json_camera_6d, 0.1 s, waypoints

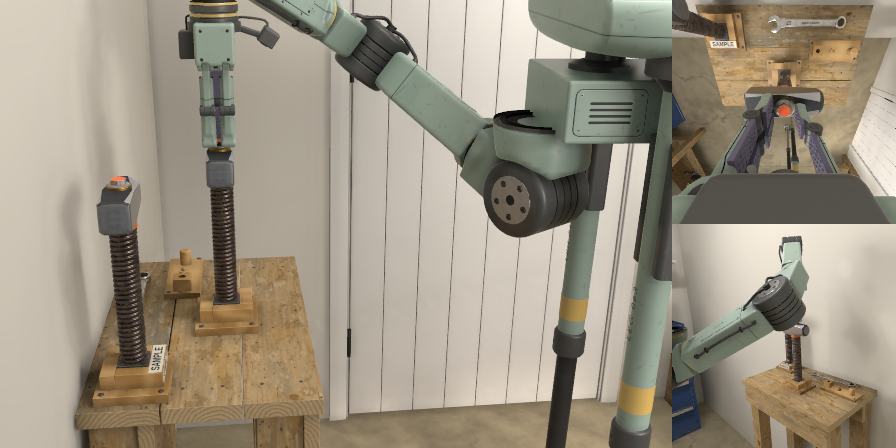R -161 -129 1113, -1 94 33, -12 -33 94, 27. Base. Camera 536, 0 -94 -33
{"arm": {"position": [-0.161, -0.129, 1.113], "rotation": [-0.993, 0.034, -0.115, -0.120, -0.329, 0.937], "gripper": 0.027}, "base": [0.000, 0.000, 0.000]}

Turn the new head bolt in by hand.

{"arm": {"position": [-0.162, -0.129, 1.113], "rotation": [-0.993, 0.035, -0.117, -0.121, -0.329, 0.936], "gripper": 0.000}, "base": [0.000, 0.000, 0.000]}
